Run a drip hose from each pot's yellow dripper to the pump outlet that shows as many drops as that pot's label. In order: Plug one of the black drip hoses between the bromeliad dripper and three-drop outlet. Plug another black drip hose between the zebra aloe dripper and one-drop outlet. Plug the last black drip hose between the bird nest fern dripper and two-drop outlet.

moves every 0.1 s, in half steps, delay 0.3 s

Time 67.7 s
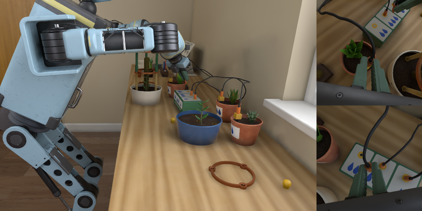C518 R536568563546579540572493431011e503511463 L518555605538579451419502441009e425511656

R506508510 L497510499
R503504501502502499500 L499502498
R500500500
hold
hold
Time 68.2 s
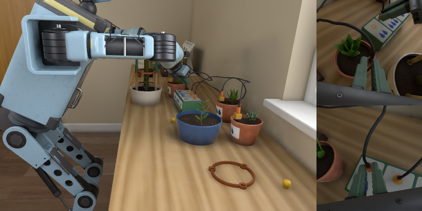C518 R539574570552571547567500426011e502519469 L517563605544571445421500438009e419516658

hold
hold
hold
hold
hold
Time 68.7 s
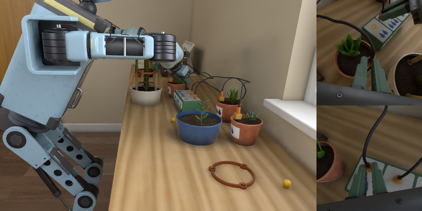C518 R539574570553571547566500425011e502519469 L517563605544571445421500438009e419516658

hold
R501504502 L502504499498500501500
R503508505 L503508498497500502500
R506514510503500501500 L505514497495500503500
R507518512 L507516496495500503500
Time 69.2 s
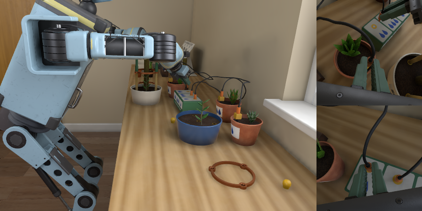C518 R539574570553571547566500425011e502519469 L517563605544571445421500438009e419516658

R503516510 L506514499495500503500
R504510507 L504510500
R502510503 L502510499
R501510502 L500510500
R500510500 L500510500
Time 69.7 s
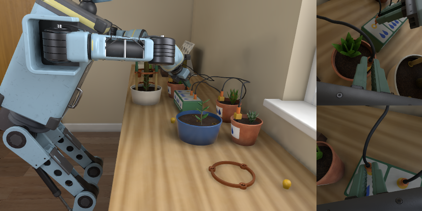C518 R540578573552571547566501425011e502522471 L518566604542569441421495438009e421517657

R500510500 L500510500
R500510500 L500510500
R500508500 L500508500e504494500
R500508500 L500506500
R500510500500500500500 L500508500
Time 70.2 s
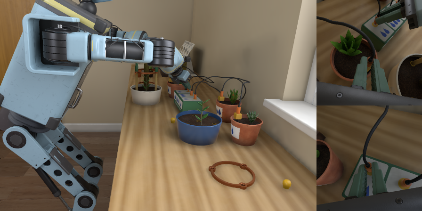C518 R540580573552571547566501425011e501524472 L518569604542569441421495438009e422517657

hold
hold
hold
hold
hold
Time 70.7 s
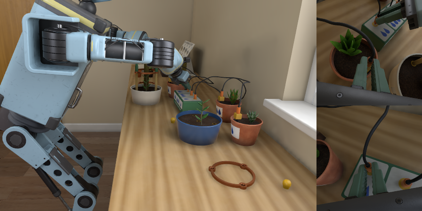C518 R540581573553570548567501425011e501525472 L518569604543569441421496438009e422517657

R500518500498500504500 L500518500502500503500
R499528498 L498526501503500505500
R499536498496500505500 L498534504506500506500
R499542498492500507500e496508514 L498540504507500508500
R498550497492502509500 L498548504
R498556497490502511500 L496554505506502510500
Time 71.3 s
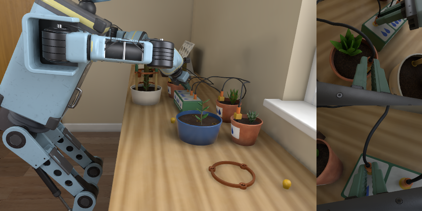C518 R540581573553570548567501425011e501526472 L518570604543569442422496438009e423517657

R498552497 L496554505
R498546497 L498548504
R499532498495500507500 L498530501505500509500
R500516500497500506500 L498514501501500506500
R500504500499500503500 L498502501499500503500
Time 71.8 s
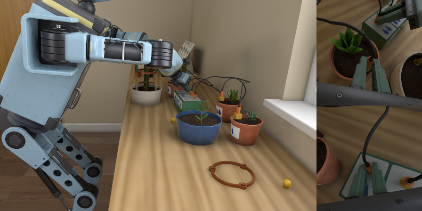C518 R540583573553570547566500425011e501526473 L518572604543570442422497438011e423517657

R500494500500500500500 L500494500498500501500
R500492500 L500492500
hold
hold
hold
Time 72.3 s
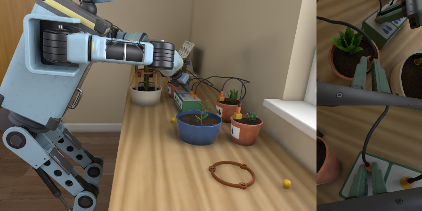C518 R540583573552571548567501425011e501526472 L518572604542570442422496438011e422518657

R500492500501500497522 L499494498497502499522
hold
R499496498502500499500 L498498501499500498500
L498504501
hold
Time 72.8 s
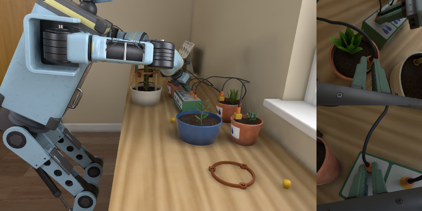C518 R540583573552571547567501425015e501526472 L519572604541570442422495438015e423517657

hold
hold
hold
hold
R500502500
R500504500
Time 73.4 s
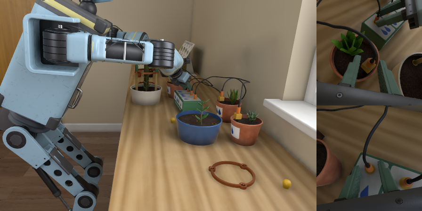C518 R540582573552571548567501425033e501526472 L518571604542569441421495438033e423517657

hold
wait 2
L497502499504500495492
L496500498508500493467
L496500498504500495500
L499500498
